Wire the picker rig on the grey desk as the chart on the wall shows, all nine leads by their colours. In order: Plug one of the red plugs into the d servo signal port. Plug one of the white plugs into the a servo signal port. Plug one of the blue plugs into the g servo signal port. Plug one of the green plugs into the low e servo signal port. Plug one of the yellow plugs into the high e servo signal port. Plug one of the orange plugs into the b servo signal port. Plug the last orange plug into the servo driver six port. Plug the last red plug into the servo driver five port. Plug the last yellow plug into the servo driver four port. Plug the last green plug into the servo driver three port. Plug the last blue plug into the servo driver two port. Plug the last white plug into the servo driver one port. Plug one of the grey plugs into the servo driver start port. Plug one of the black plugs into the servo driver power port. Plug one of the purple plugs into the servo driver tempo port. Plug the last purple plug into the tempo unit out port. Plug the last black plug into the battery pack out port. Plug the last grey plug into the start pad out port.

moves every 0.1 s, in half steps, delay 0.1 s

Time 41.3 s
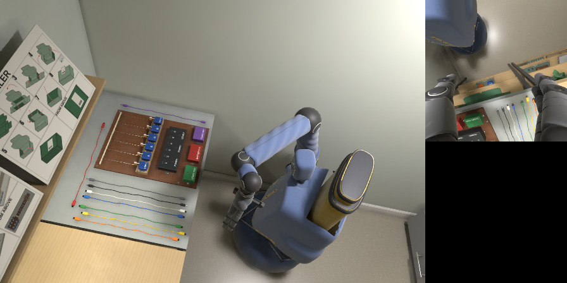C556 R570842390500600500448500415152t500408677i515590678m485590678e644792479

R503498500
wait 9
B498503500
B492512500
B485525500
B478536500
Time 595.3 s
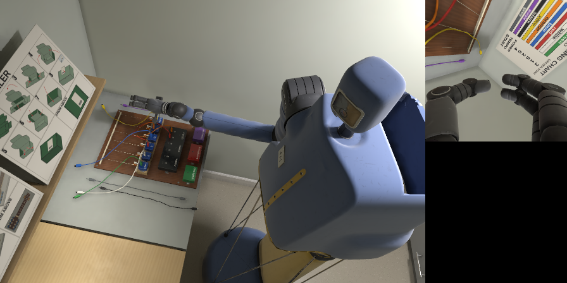C556 R438840527417538541445430455019t500479658i515520660m485520660e618834488

R421516533531496452500
R419522534525494449500
R421524533518494448500e365462561
R425526531509494449500e364464538
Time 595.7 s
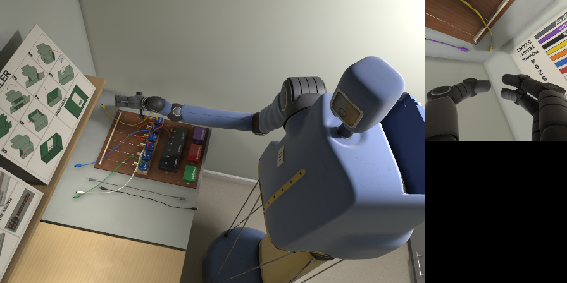C556 R421846535432555548428464441019t500479658i515520660m485520660e591827503

R429530533502492450500e364480494
R433534531497490451500e361496456
R439540528491490454500e357498436
R446544526486488457500
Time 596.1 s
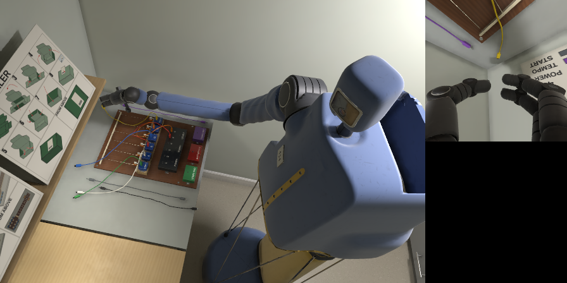C556 R406855543453575547424493436019t500479658i515520660m485520660e563823500

R452548526481488458500
R461552524476488461500
R468556522473488464500
R478556518470488467500
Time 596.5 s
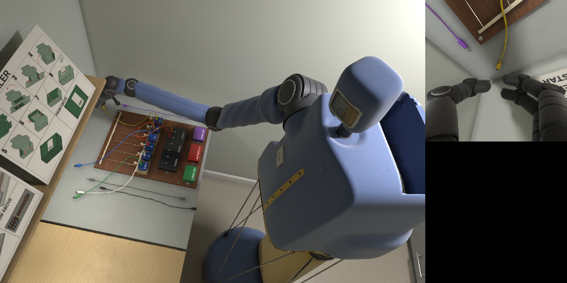C556 R397865548472590534429504430019t500479658i515520660m485520660e541818491

R486550515468490470500
R493544510469492474500
R497534506475494480500
R502522504482494484500
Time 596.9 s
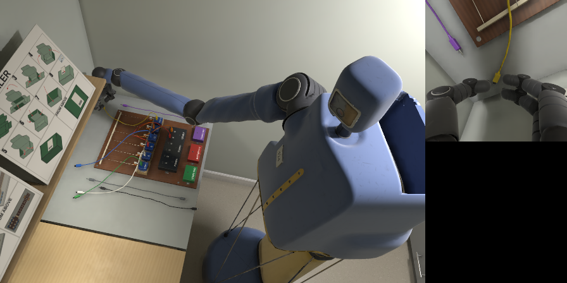C556 R394880551493599508436502423019t500479658i515520660m485520660e513799490

R503510503490496491500e450436519
R503502500496498496500
R504498496499500499500
hold
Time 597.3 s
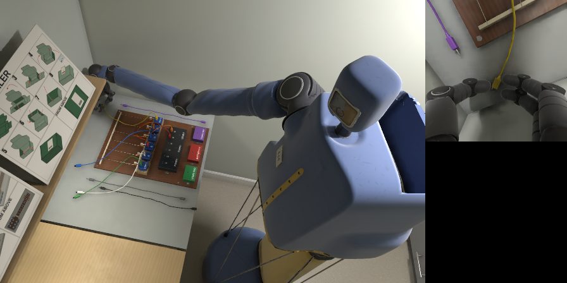C556 R394883551500600500438500421019t500479658i515520660m485520660e508792492

hold
hold
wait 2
R506492497
R506490497
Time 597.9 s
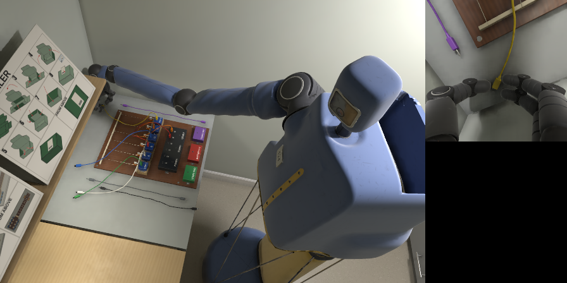C556 R394883552500600500438500422019t500479658i515520660m485520660e508793492

hold
hold
hold
R504498496
R505502494500502500500
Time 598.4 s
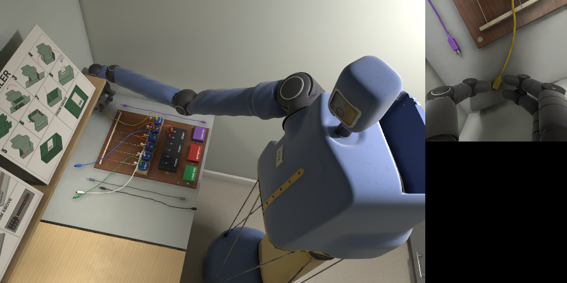C556 R394882551500600500438500422019t500479658i515520660m485520660e508793492

R505504491500504500500
R505504491500504500500
R505504491500504500500
R505506491
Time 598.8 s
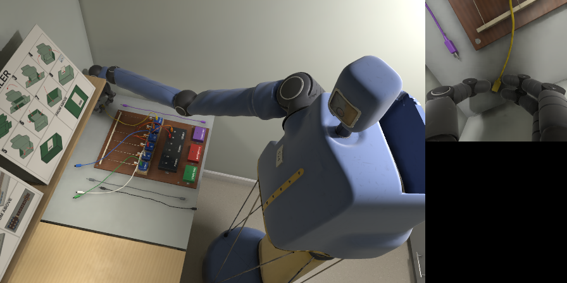C556 R395884550500600500436500423019t500479658i515520660m485520660e509794491

R504504493500502500500
R501502499
R500502500
R500502500
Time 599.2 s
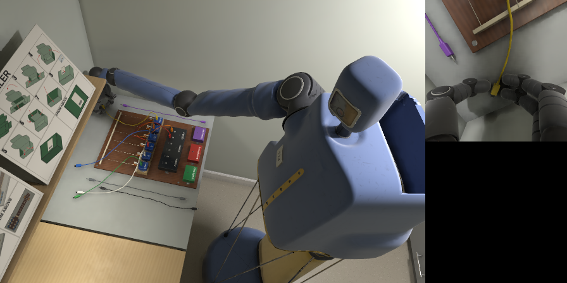C556 R395886550500600500435500424019t500479658i515520660m485520660e508793491

R501504499
R500500500
R500502500
R497500500
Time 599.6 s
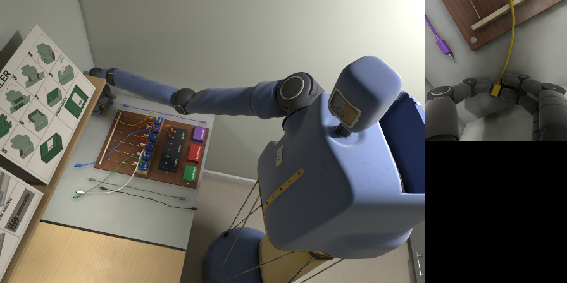C556 R394888551500600500435500424018t500479658i515520660m485520660e507791492

R500502500
R506494497
Rt500499501m500501501
hold
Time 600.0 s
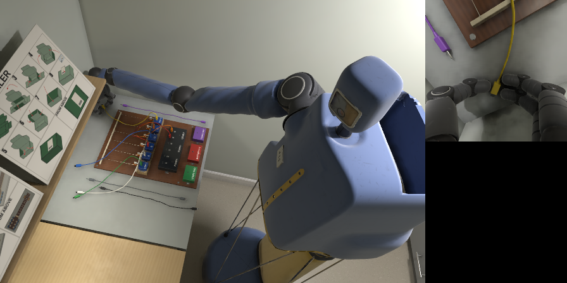C556 R394888551500600500435500424018t500479658i515520660m485520660e506790493

hold
hold
hold
R503498494500500497500
R501500496500500492500t500505500i500496500m500496500
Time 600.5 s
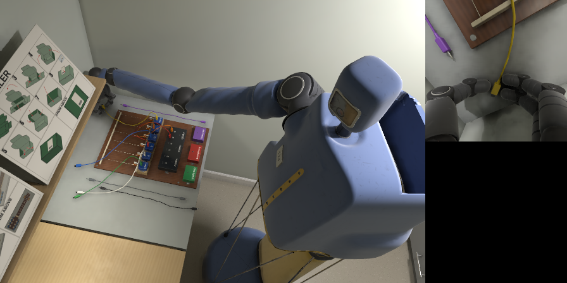C556 R394888551500600500435500424019t500478659i515520660m485520660e505789493

Ri500495500
Rt500505500m500496501
Rt500503500i500495500m500496501
Rt500503500i500495500
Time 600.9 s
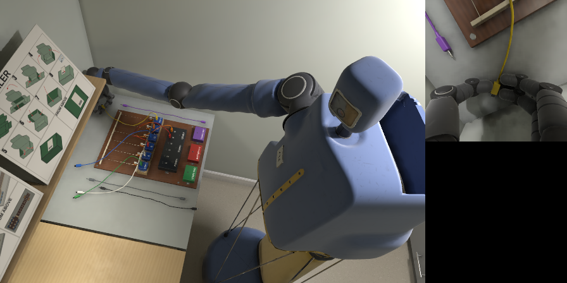C556 R393888551504600500435502424010t500483658i515515660m485516659e502784494

Rt500498500m500500501
Rt500500499i500499499
Rt500503499i500498499m500498500
Rt500506497i500497498m500497499
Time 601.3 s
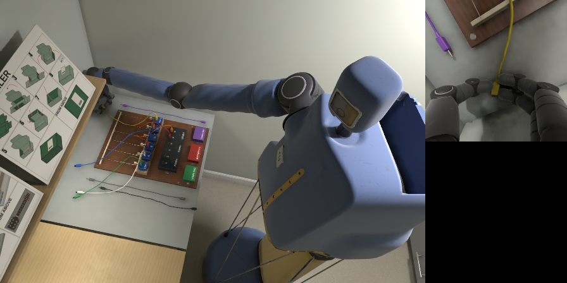C556 R393888551504600500435502424008t500483658i515513660m485514659e502784494

Rt500505498
hold
hold
hold
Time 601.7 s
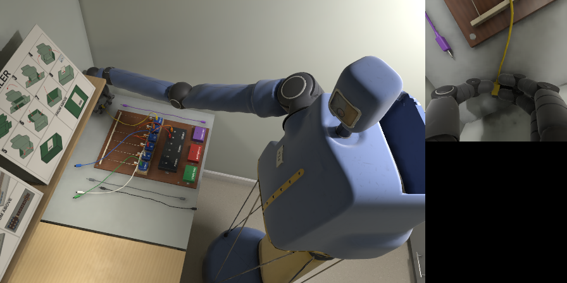C556 R393888551504600500435502424006t500485658i515513659m485514658e502784494

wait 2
R507494495
R507488495
R505482494
R504476493
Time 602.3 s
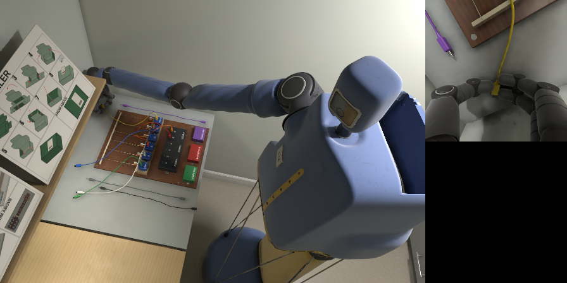C556 R393888551504600500435502424006t500485658i515512659m485514659e503786494

R504472496
R504472496
R504480496
hold
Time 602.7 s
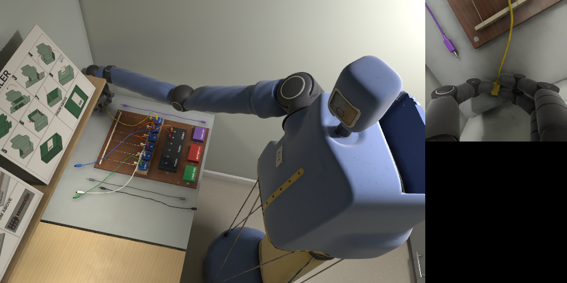C556 R393883551504600500435502424006t500485658i515512659m485514659e505788493

hold
hold
R508488494505508507500
R514480491508518515500
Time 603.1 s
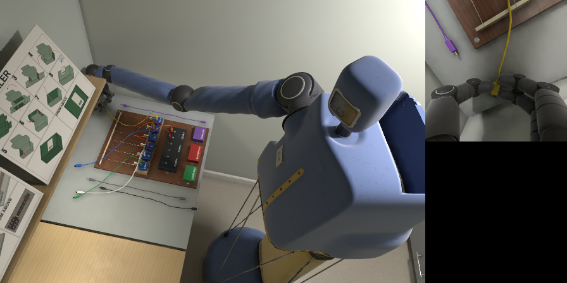C556 R393883551504600500435502424006t500485658i515512659m485514659e507791492

R519476488512524522500
R519470488514530526500
R523468483515536531500
R528466485517540535500
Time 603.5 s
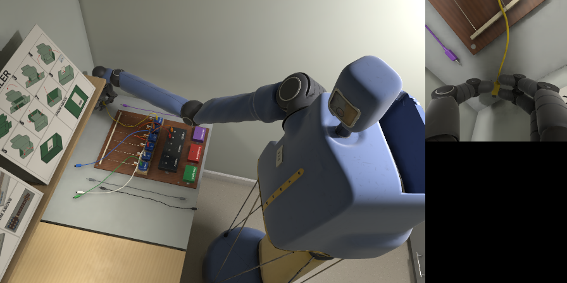C556 R396878549488599510421496439006t500485658i515512659m485514659e524812483

R529466483516540536500
R528464485516540536500
R529462483514542538500
R530462482514542538500
